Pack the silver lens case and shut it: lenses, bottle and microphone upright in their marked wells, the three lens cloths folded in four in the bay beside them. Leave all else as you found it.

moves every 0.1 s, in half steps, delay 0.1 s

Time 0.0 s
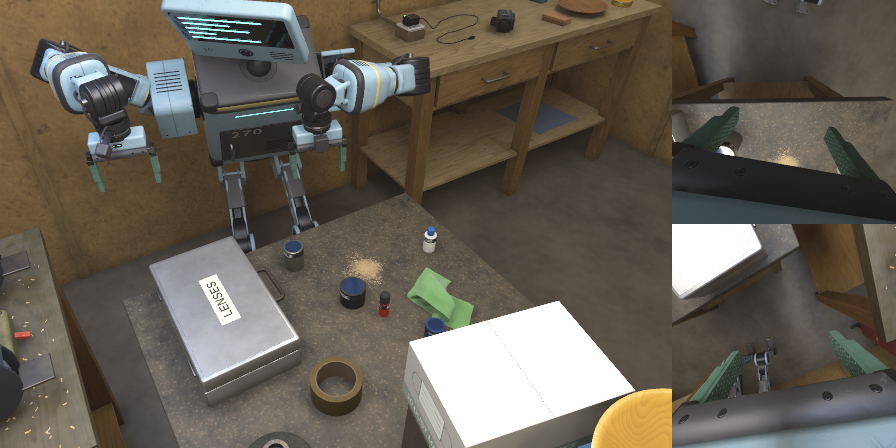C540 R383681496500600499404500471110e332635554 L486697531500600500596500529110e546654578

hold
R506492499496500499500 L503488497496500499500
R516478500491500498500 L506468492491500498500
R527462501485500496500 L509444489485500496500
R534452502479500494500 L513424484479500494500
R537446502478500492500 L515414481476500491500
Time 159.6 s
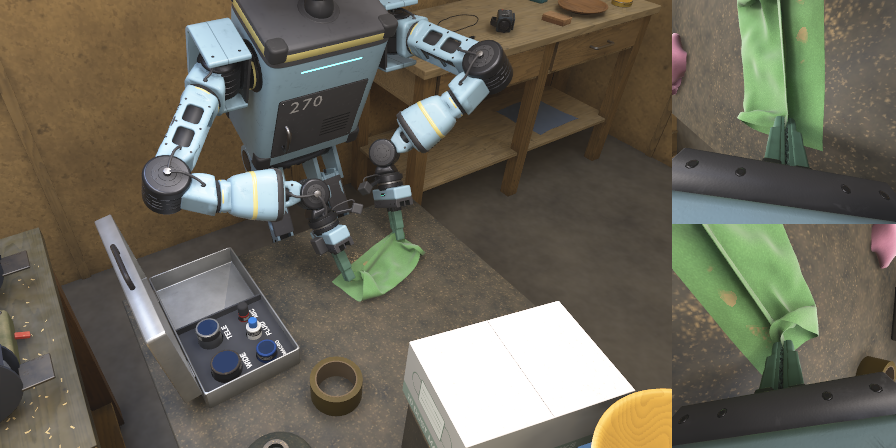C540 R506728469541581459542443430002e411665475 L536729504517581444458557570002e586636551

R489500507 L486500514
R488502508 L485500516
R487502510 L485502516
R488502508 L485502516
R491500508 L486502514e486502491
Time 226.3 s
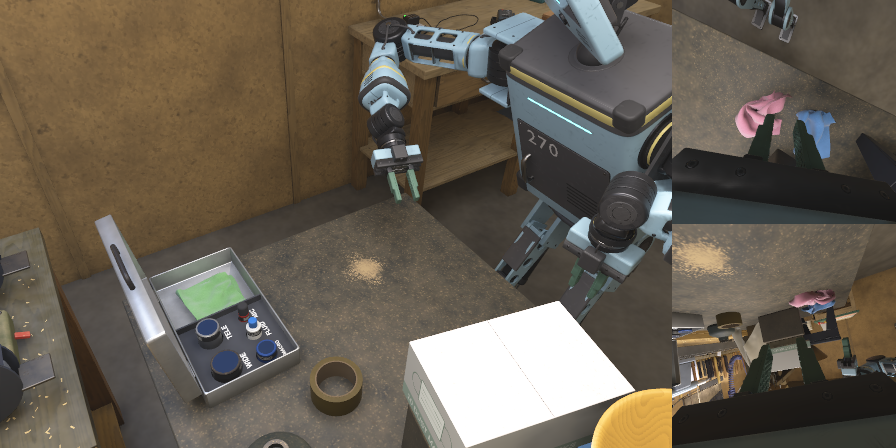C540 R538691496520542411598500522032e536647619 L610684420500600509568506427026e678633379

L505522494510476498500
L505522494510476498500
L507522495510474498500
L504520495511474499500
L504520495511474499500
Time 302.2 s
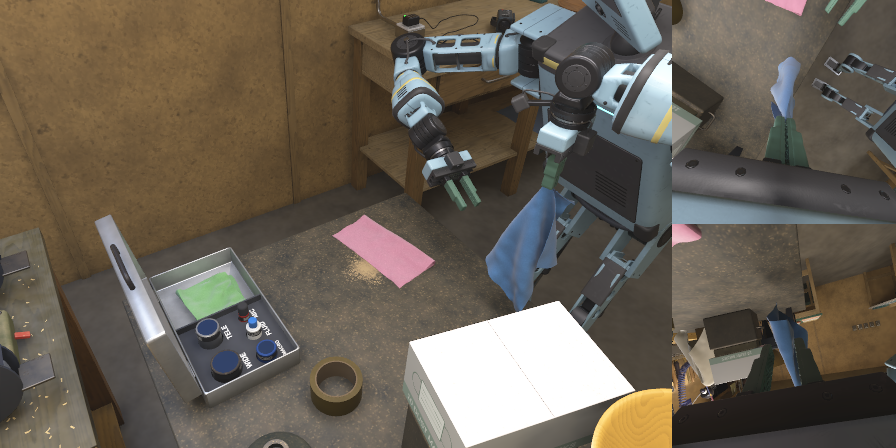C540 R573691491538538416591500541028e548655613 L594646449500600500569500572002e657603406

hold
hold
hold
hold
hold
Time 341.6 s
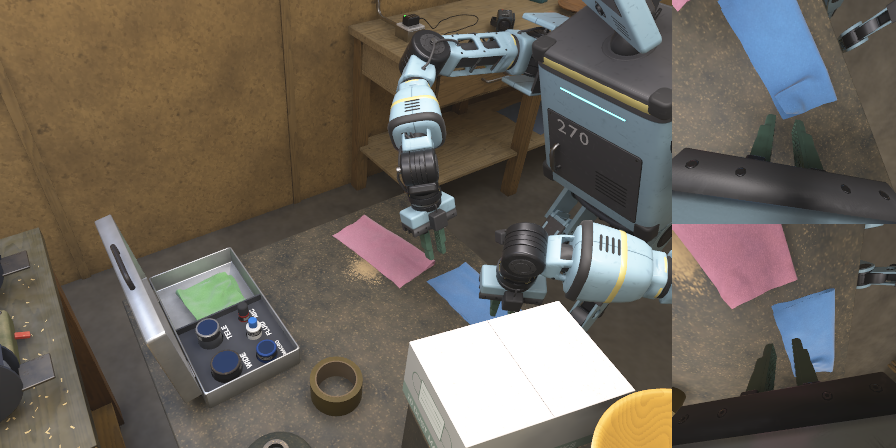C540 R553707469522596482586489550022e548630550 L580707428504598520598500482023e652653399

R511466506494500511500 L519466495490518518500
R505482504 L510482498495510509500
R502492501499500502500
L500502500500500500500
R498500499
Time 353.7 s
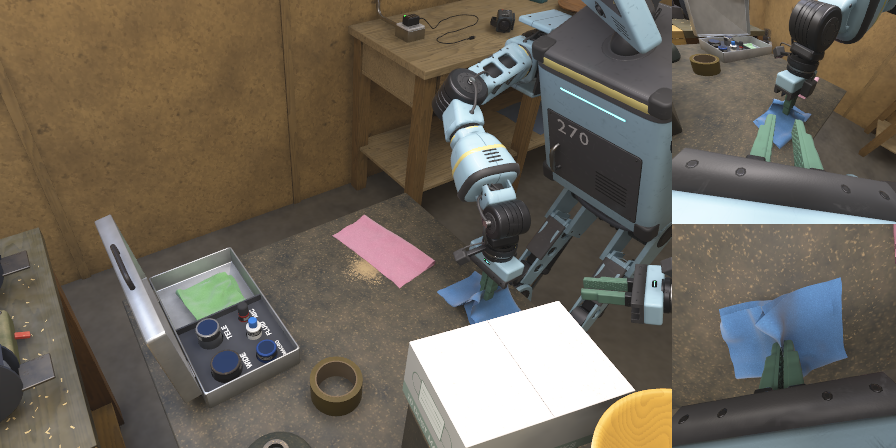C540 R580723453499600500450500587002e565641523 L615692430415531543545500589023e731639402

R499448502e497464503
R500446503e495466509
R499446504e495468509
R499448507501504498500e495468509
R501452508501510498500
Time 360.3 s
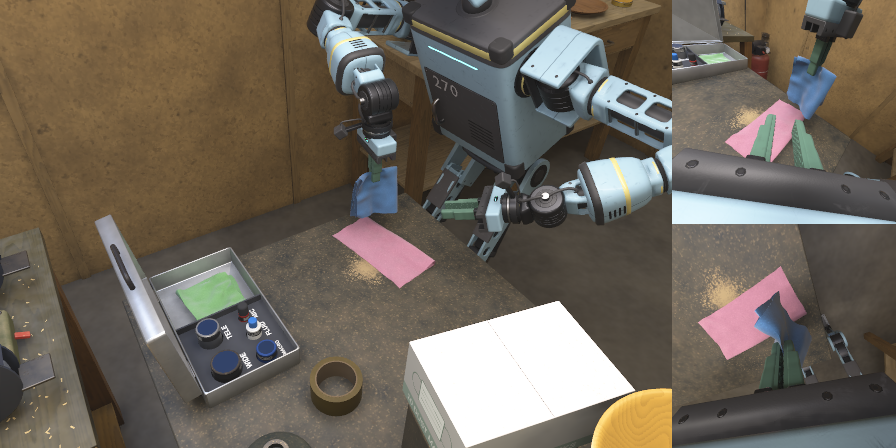C540 R521692518501600501459500591002e493619587 L559692489411531534536500593023e677639473

B501475552
B501473558
B502471562
B502469566
B502467570
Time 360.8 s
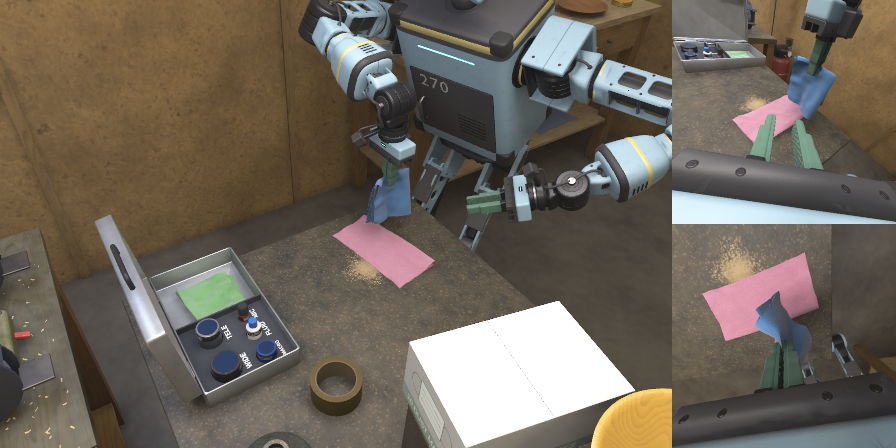C540 R530692514500600501441500581002e488619575 L573692494406531515516500599023e692639502

B502465574
B503464576
B503463578
B503462580
B503462581
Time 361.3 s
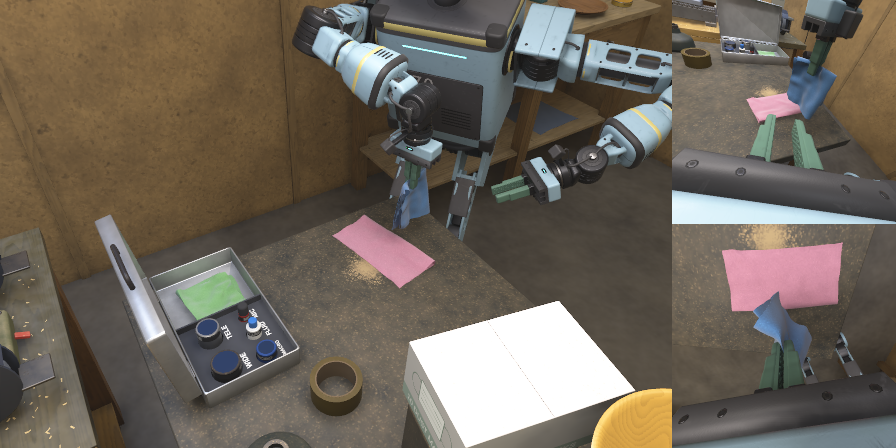C540 R543692511500600501421500561002e486619559 L590692504406531488487500599023e702639545

B503462582
R498500499498500499500 B503461583
B503461582
R498500499 B503462581
B502463580
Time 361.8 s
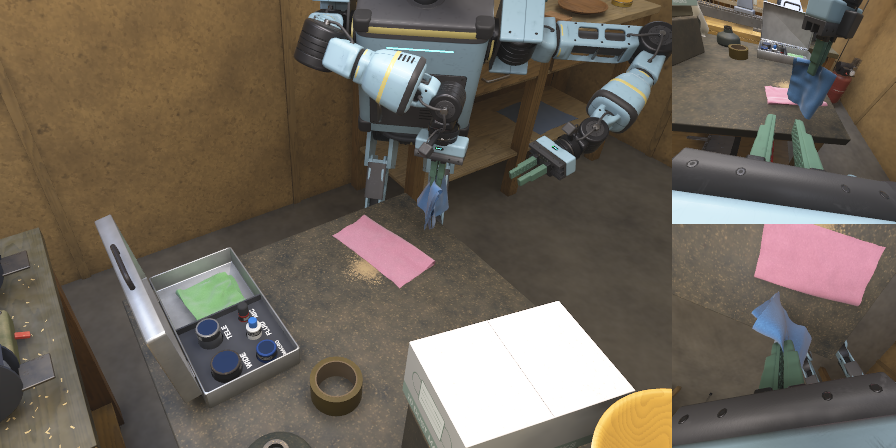C540 R559692513500600500405500531002e490619537 L606692522415531457454500589023e696639604

B502463578
B503464576
B503465573
B502467569
B502469565
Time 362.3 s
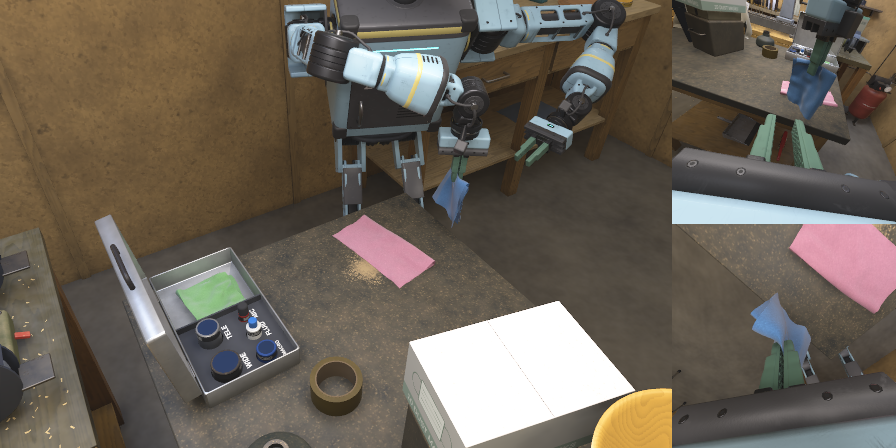C540 R571692518500600500400500505002e497619524 L614692539430531436433500574023e681639637

B502472562
B501474557
B501476552
B501478546
B501480541
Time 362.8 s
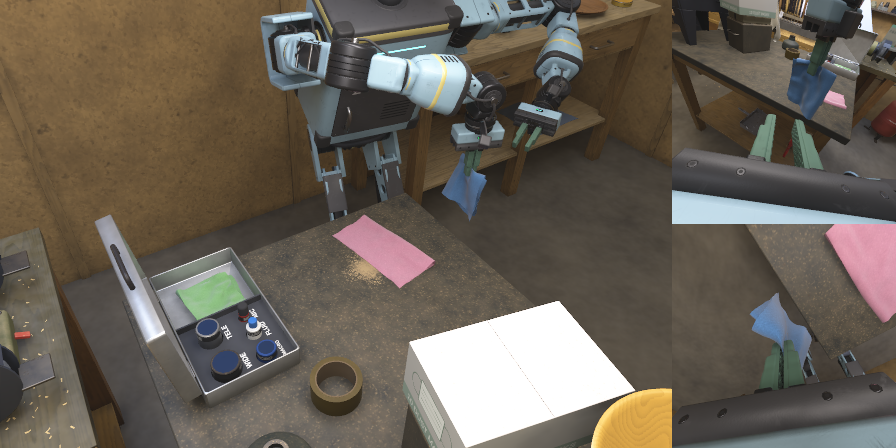C540 R580692525500600501402500482002e506619514 L617692555446531422418500557023e660639666

B500483535
B500487529
R502500501 B500490522
B500493516
B500496509
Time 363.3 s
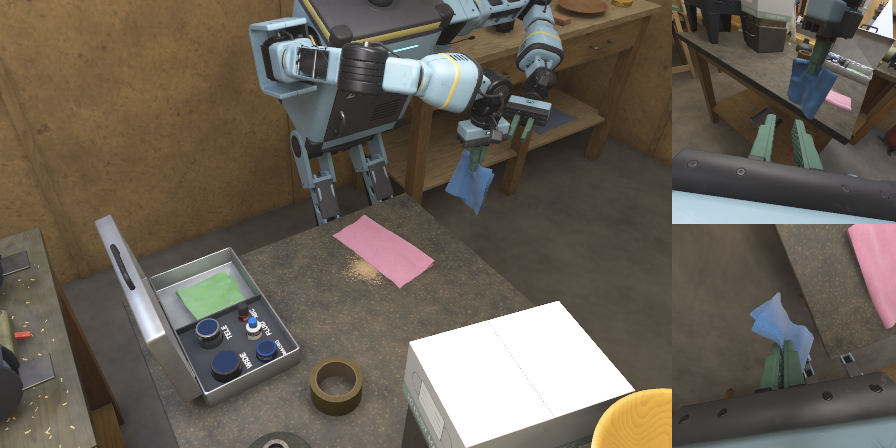C540 R584692529500600501405500470002e512619509 L616692564456531416411500546023e646639679

B500497503
B500495500
B500490500
B500484500
R497500497500500500500 B500479500
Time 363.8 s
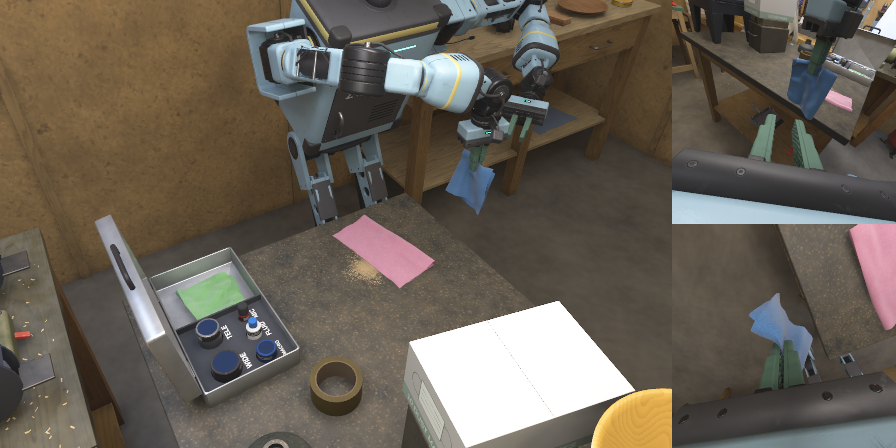C540 R583692529500600500405500468002e511619508 L615692564458531415410500544023e642639680

B500474500
B500470500
B500467500
B500466500
B500465500
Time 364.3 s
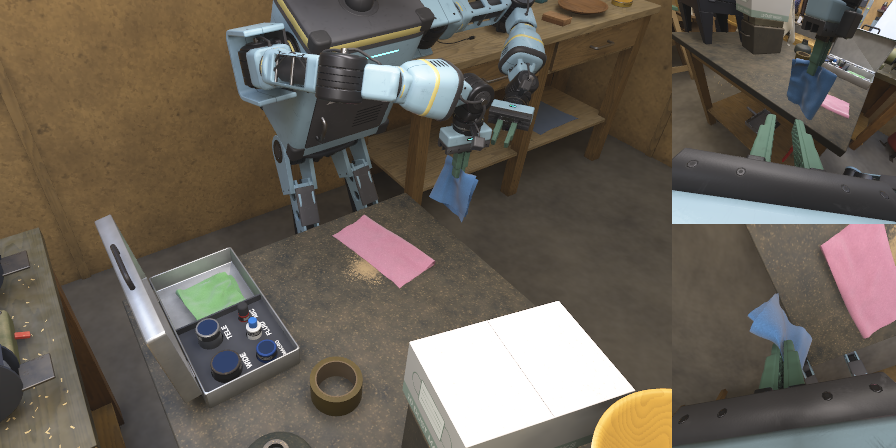C540 R569692520500600500405500468002e495619498 L601692556458531415410500544023e626639670

B500466500
B500468500
B500471500
B500475500
B500480500
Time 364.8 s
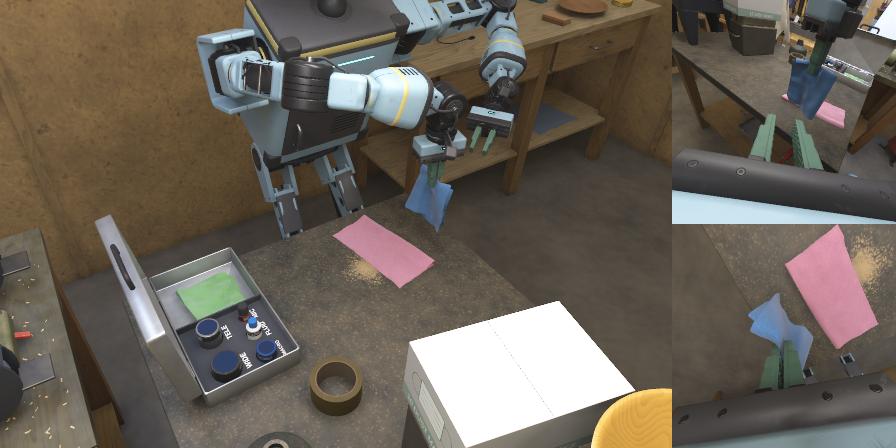C540 R553692511500600501405500468002e481619490 L585692546458531415410500544023e612639662

B500485499
B500491499
hold
hold
hold
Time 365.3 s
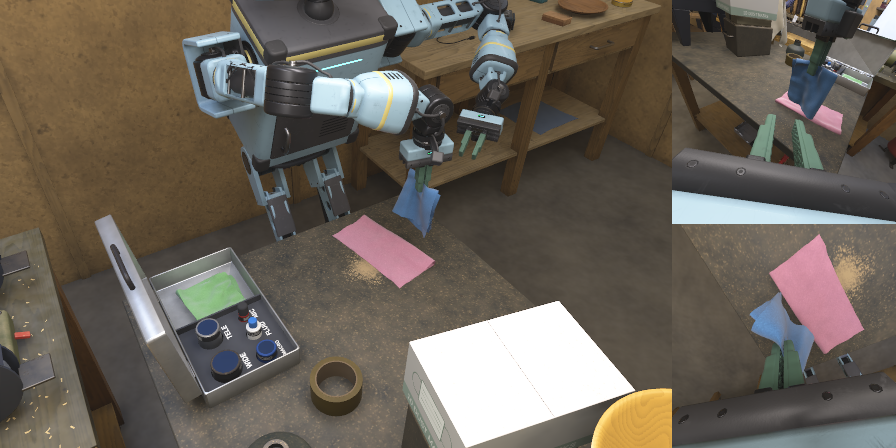C540 R548692508500600501405500468002e477619487 L580692543458531415410500545023e608639659

hold
hold
hold
hold
hold
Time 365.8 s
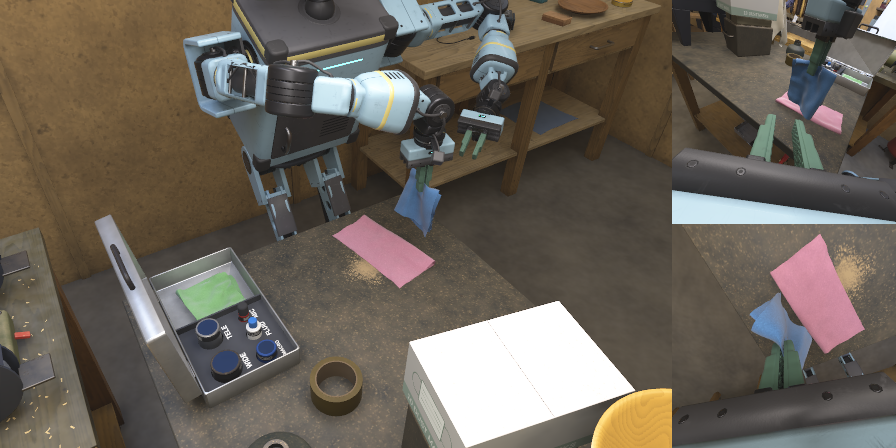C540 R548692508500600500405500468002e477619487 L581692543458531415410500545023e608639659

hold
hold
hold
hold
hold
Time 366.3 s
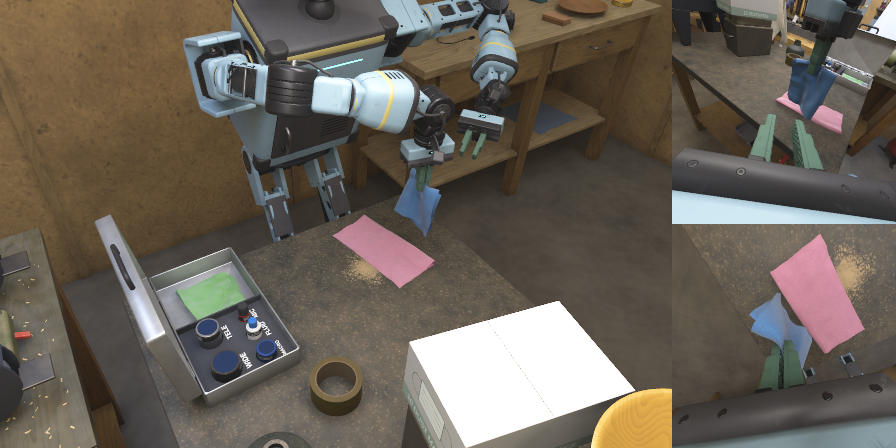C540 R548692508500600500405500468002e477619487 L581692543458531415410500545023e608639659

hold
hold
hold
hold
hold
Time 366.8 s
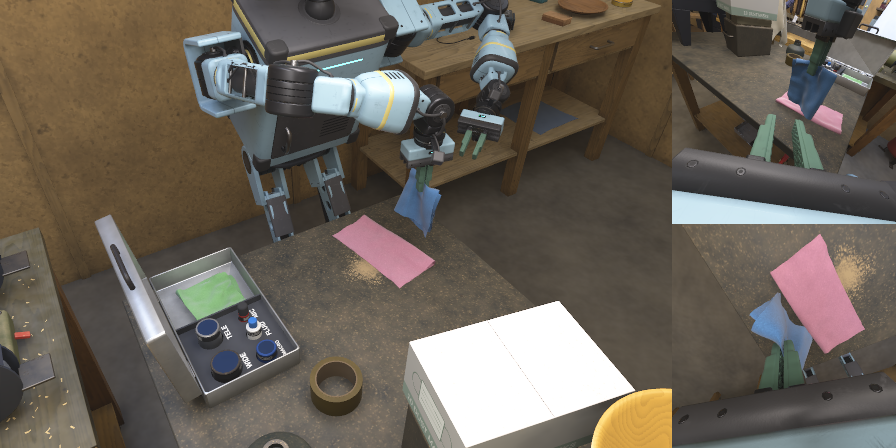C540 R548692508500600500405500468002e477619487 L581692543458531415410500545023e608639659

hold
hold
R487498497500504500500
R475498493502510501500
R460496488500514503500
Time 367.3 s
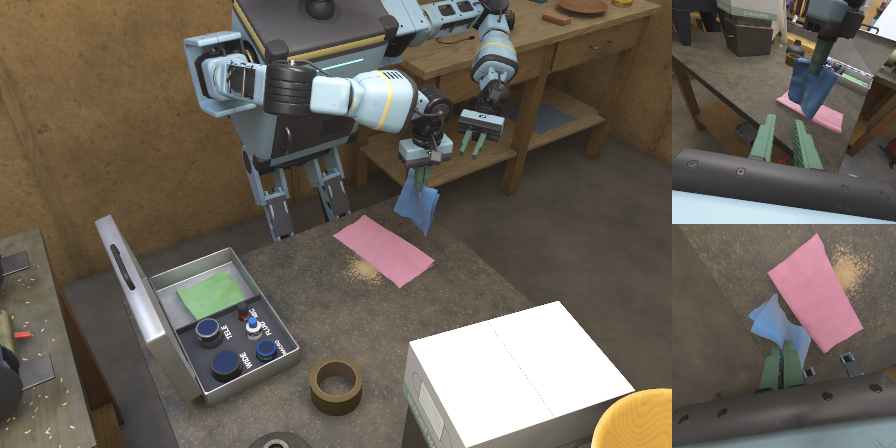C540 R547692508500600500404500471002e476619487 L581692544458531415410500545023e608639659

R447496485500514503500
R439494484500514503500
R433494481502516504500e445480479
R430494482502518504500
R430494482502520504500
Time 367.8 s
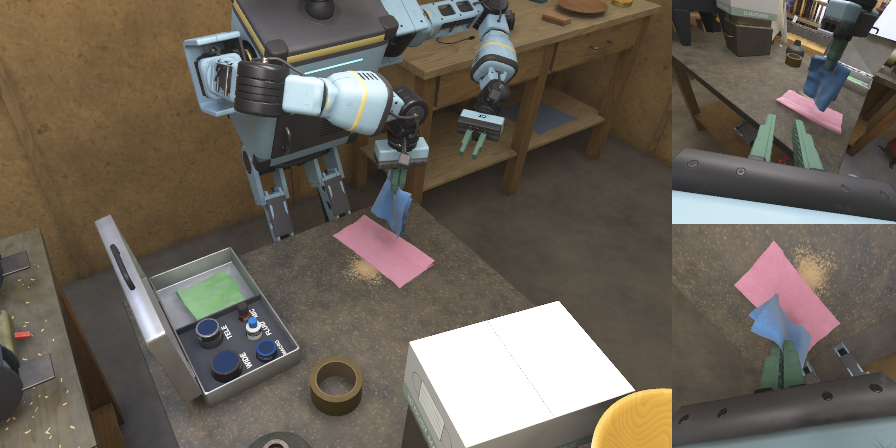C540 R531691504498600501401498485002e464615481 L581692543458531415410500545023e608639659

R429496483502520504500
R430494482502520504500
R431494483501522506500e439482489
R431496483501522506500
R431496483502522504500
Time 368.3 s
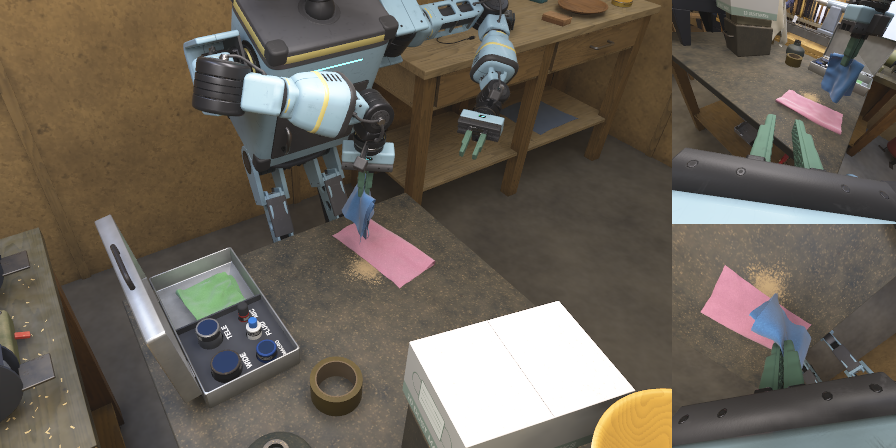C540 R512689499495600503400495505002e446611476 L581692543458531415410500545023e608640659

R430496482502524504500
R429496483501524506500
R429496483501524506500
R430496482501526506500e431494503
R430496482502526504500e428498506
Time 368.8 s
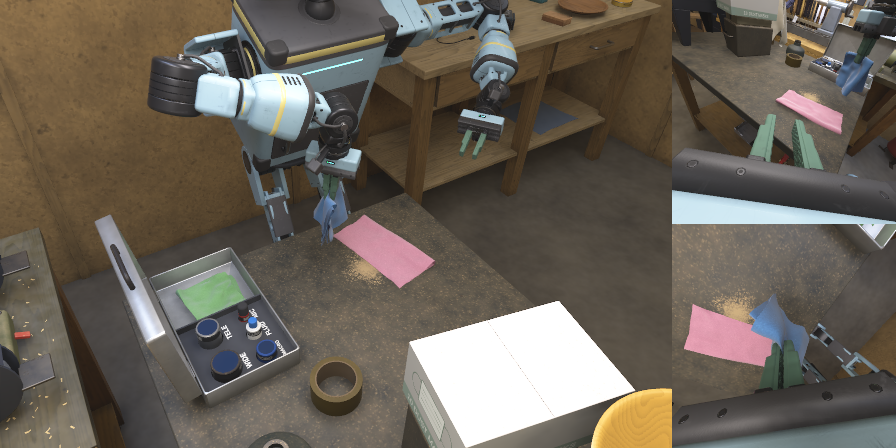C540 R492688494492600506404491527002e427610474 L581692543458531415410500545023e608640659

R430496482502524504500e427504507
R429498483501524506500e427506510
R431496483501524506500e427508513
R430496484502524504500e422524514
R429496483502524504500e418536516
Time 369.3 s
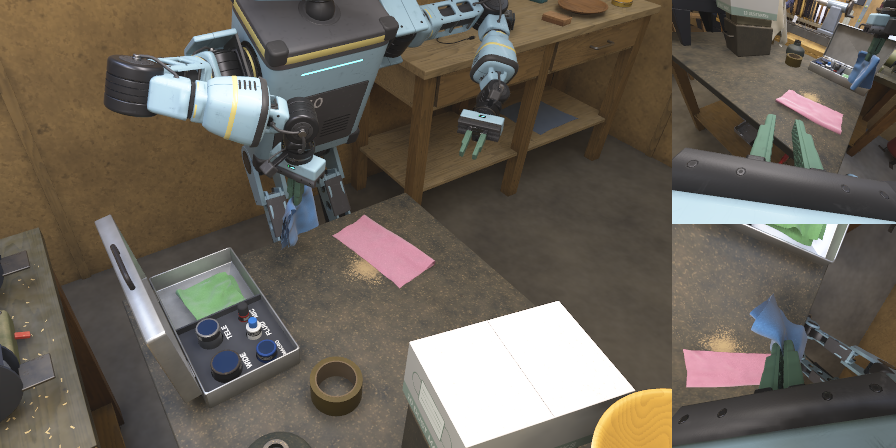C540 R473687490491599510413487548002e407611477 L581692543458531415410500545023e608640659

R429498483501524506500e422536519
R430498484501522506500e425546522
R432498486501522506500
R429500486502522504500
R429498486500522503500
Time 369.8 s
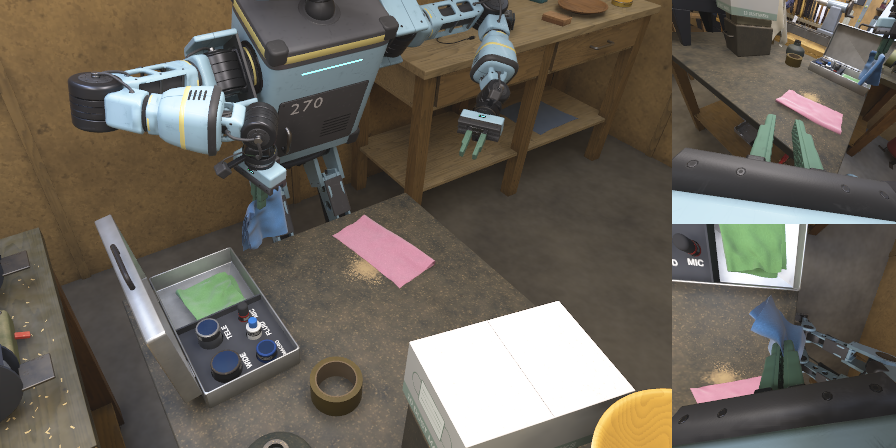C540 R453687486490599513427483566002e385623483 L581692543458531415410500545023e608640659

R428500487499520504500
R427502492501518506500
R425502493502518504500
R424500495502516504500
R426502499500514503500
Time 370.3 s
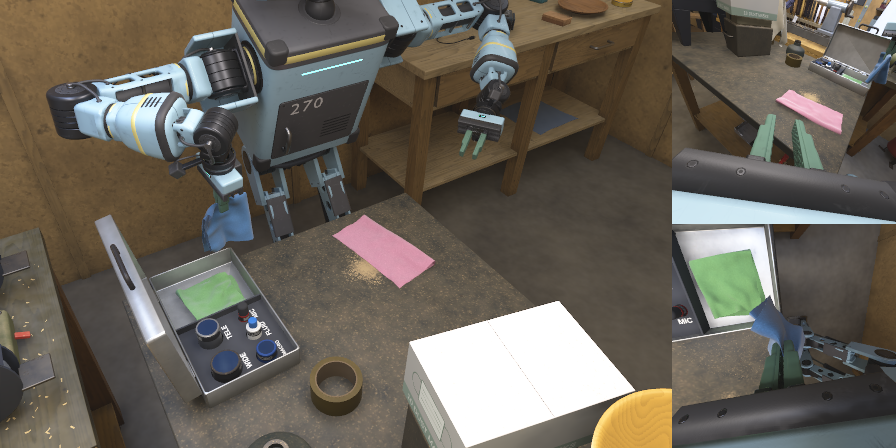C540 R431687483490598516441481579002e364637499 L581692543458531415410500545023e608640659

R429504504500514503500
R435508517500512503500
R440512526500510503500e466538560
R445522535500506503500e467528566
R452532540e470520568
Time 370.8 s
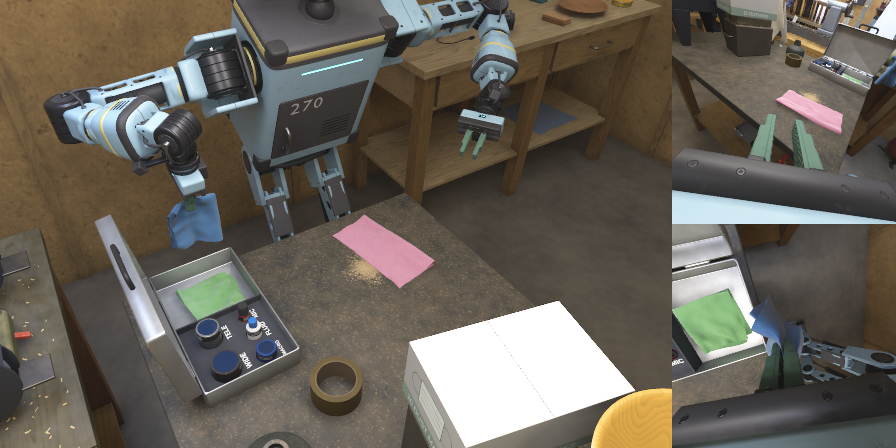C540 R415690487490598517450480584002e355647512 L581692543458531415410500545023e608640659

R468540533e475508557
R482544522e487498535
R491540514e491494521
R496532507e496496512
R500518503e500504503
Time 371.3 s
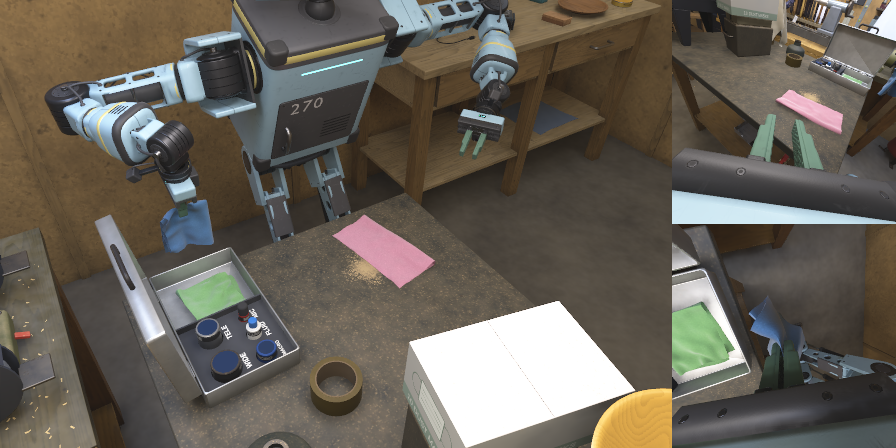C540 R408700494489598518450479584002e349649525 L581692543458531415410500545023e608640659

R500504500e499500502
Re500496500
hold
hold
hold
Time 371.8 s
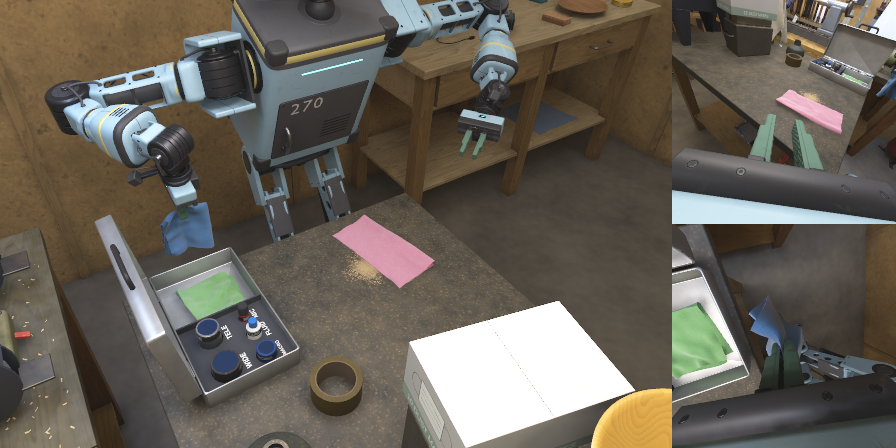C540 R408702494489598518450479584002e349649526 L581692543458531415410500545023e608640659

hold
hold
hold
hold
hold
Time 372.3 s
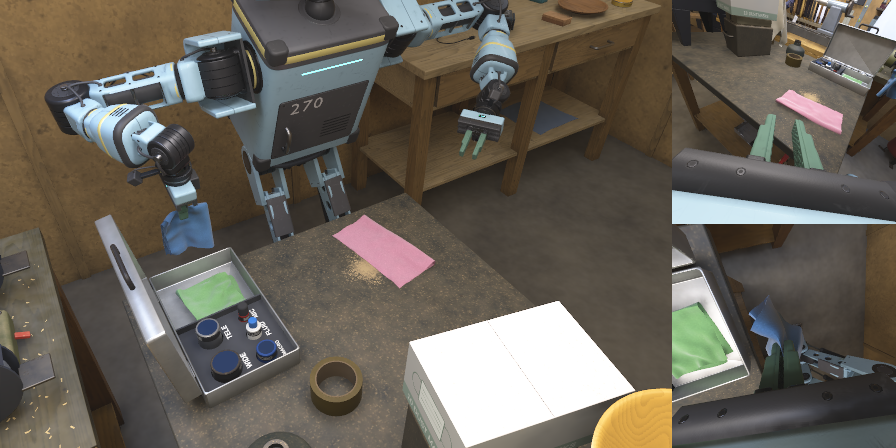C540 R408702494489598518450479584002e349649526 L581692543458531415410500545023e608640659

hold
hold
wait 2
R502502494
R503504490
R505504484
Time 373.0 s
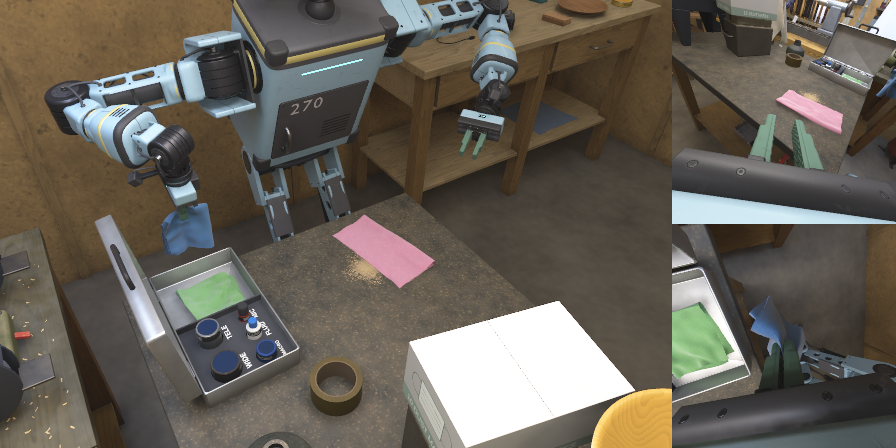C540 R408702493489598518450479584002e349648525 L581692544458531415410500545023e608640659

R508506481
R511506478
R511508473
R511508473
R510508475
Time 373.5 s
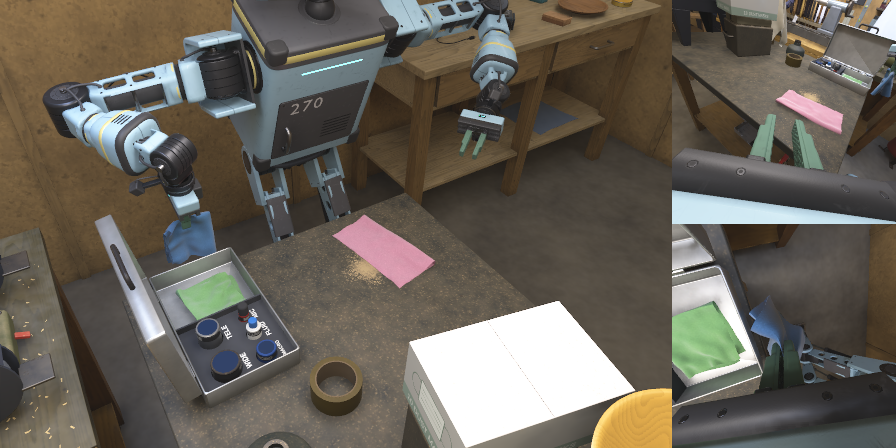C540 R411704487489598518450479584002e352647519 L581692543458531415410500545023e608640659

R513510475
R513510475
R511510473
R513510475
R512510476
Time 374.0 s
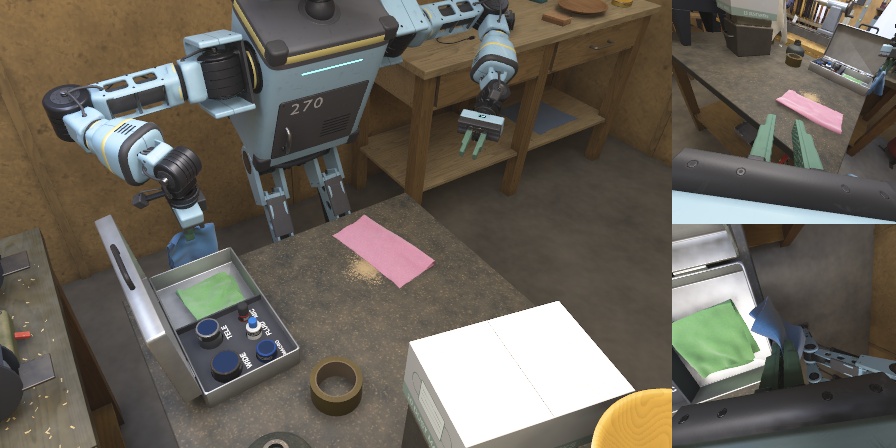C540 R414706480489598518450479584002e355644512 L581692543458531415410500545023e608640659

R512512476
R513514477
R512516479
R512516479
R512518479
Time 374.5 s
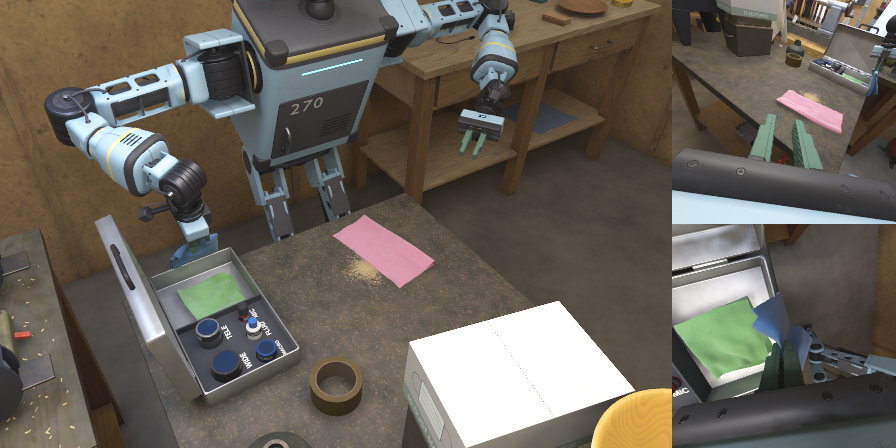C540 R418710474489598518450479584002e359643505 L581692543458531415410500545023e608640659

R514518480
R514518480
R512516479
R512516479
R512516479
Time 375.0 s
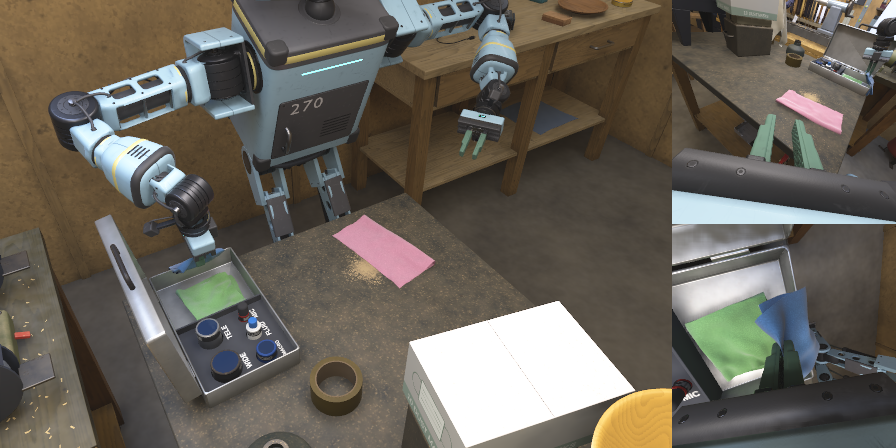C540 R421715468489598518450479584002e364642499 L581692543458531415410500545023e608640659

R512518479e519492477
R513516477
R515514476
R514516480
R512516479
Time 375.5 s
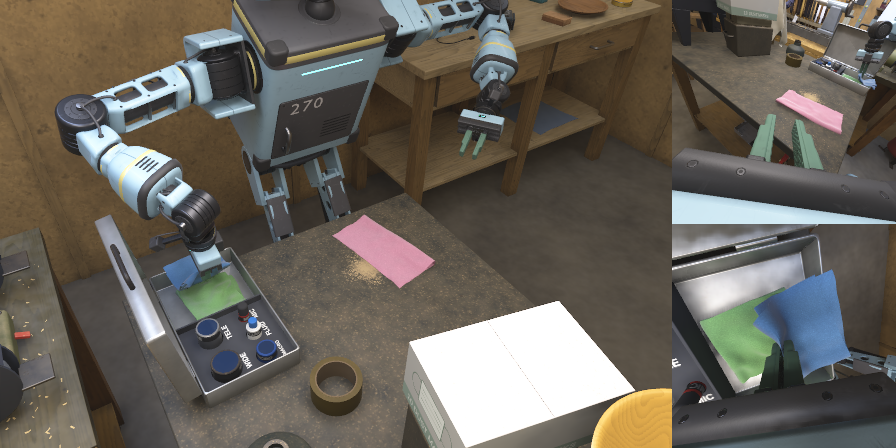C540 R425720462489598518450479584002e369641493 L581692543458531415410500545023e608640659

R513514477
R513514477
R513514477
R513512477
R515510479
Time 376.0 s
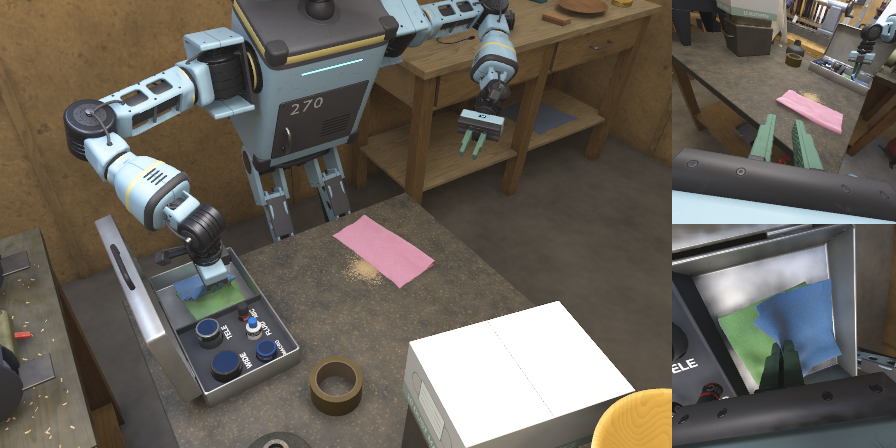C540 R428723456489598518450479584002e375641487 L581692543458531415410500545023e608640659

R512510482
R510508485
R506504489
R502502494
hold
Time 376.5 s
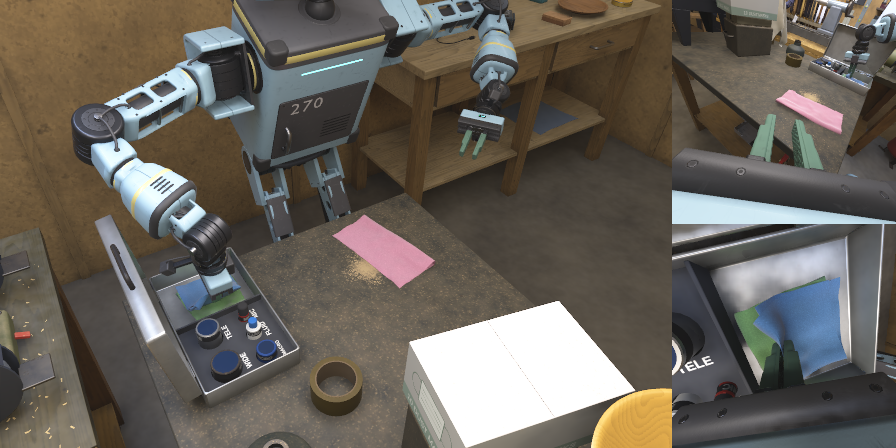C540 R431725452489598518450479584002e380641484 L581692543458531415410500545023e608640659

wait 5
R498500499
hold
hold
hold
R500500500500500500529
hold
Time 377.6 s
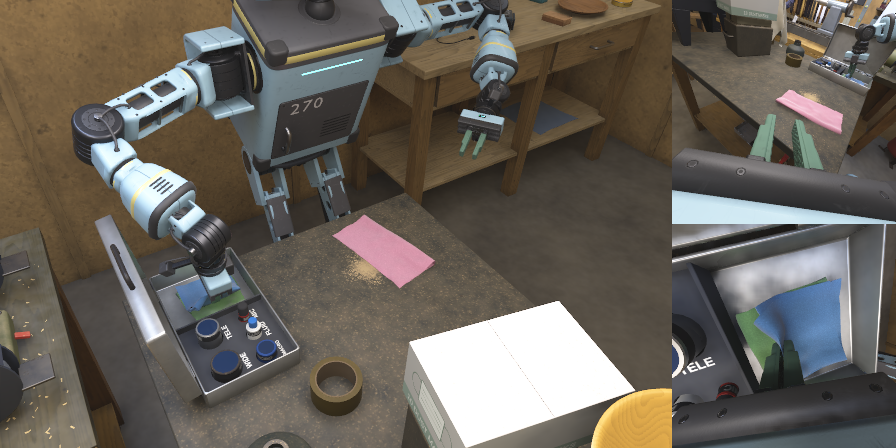C540 R431725451489598518450479584002e380641484 L581692543458531415410500545023e608640659

hold
hold
hold
hold
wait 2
R504494495
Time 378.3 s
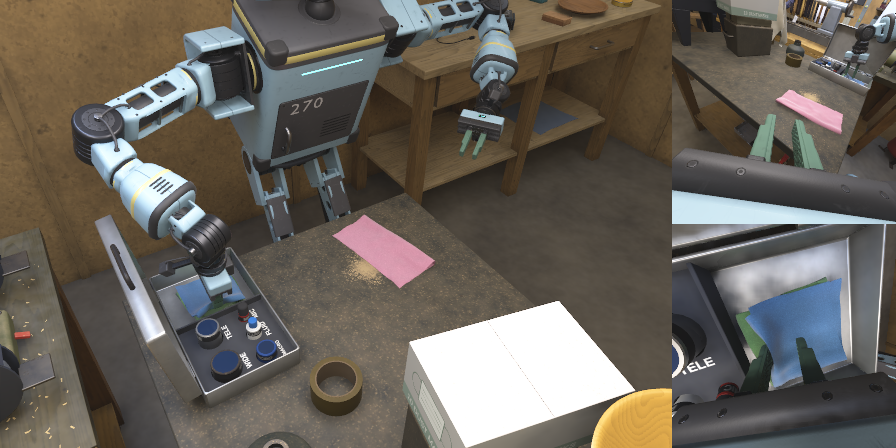C540 R431725451489598518450479584031e380641484 L581692543458531415410500545023e608640659

R508488491
R510480488501500498500
R510474488
R507466488
R505460491e505482497
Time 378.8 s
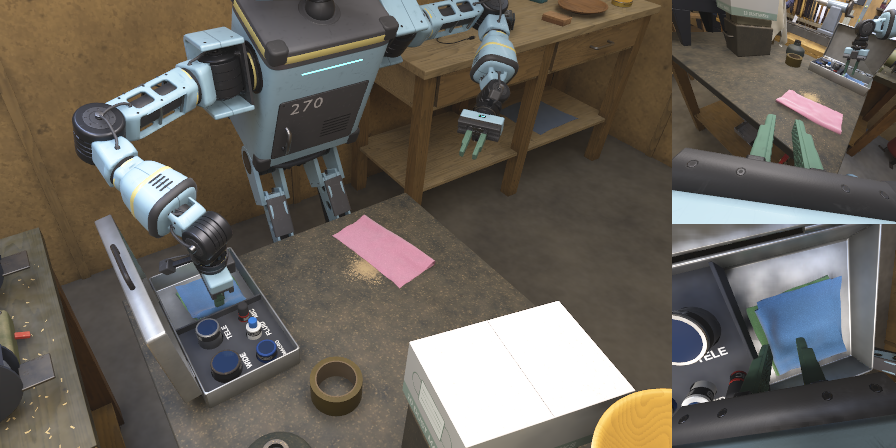C540 R433720449490598518450479584031e381640483 L581692543458531415410500545023e608640659

R504456495498498499500
R502456501496496499500
R498458506493492496500
R496456507489490491500
R498458509489488491500
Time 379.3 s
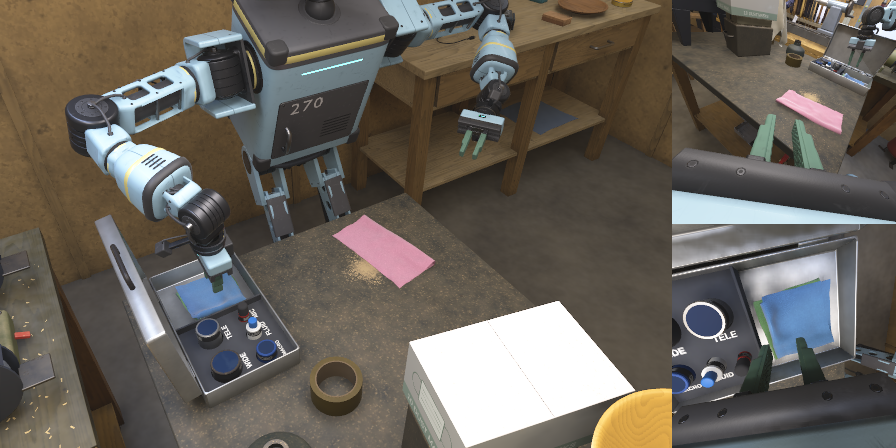C540 R433709449492599513446484583031e378637485 L581692543458531415410500545023e608640659

R500458510489488491500
R500460513489488491500
R500462516491490492500
R500466518491492495500
R502470517494494498500
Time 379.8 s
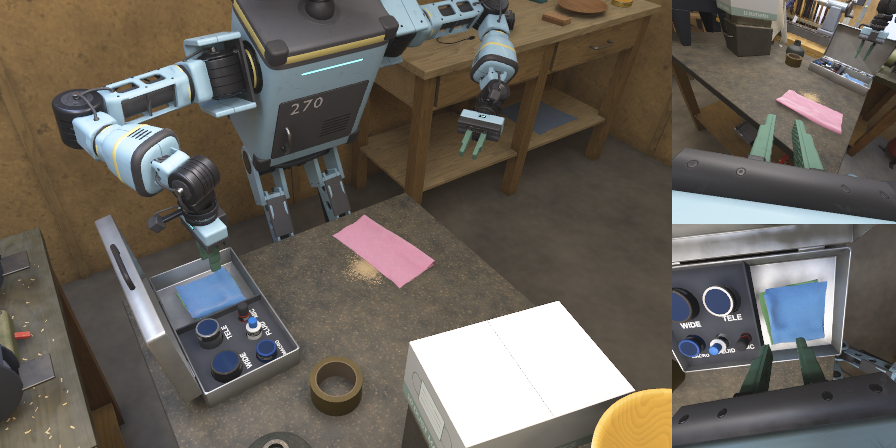C540 R433697452499600502437497577031e370637492 L581692543458531415410500545023e608640659

R503476515498498499500
R502482510
R501492506
hold
hold
